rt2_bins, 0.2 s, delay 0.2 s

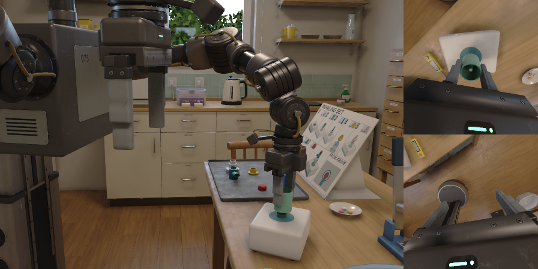R 388 -417 360, 0 0 -100, 0 -100 0, 110. L 596 -13 120, 0 0 -100, 56 83 0, 41. Base. Camera 525 -812 442, -16 96 -21, 99 16 1

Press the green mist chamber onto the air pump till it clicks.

0 128 128 128 128 128 128 0 127 129 125 128 128 128 183 128 128 128
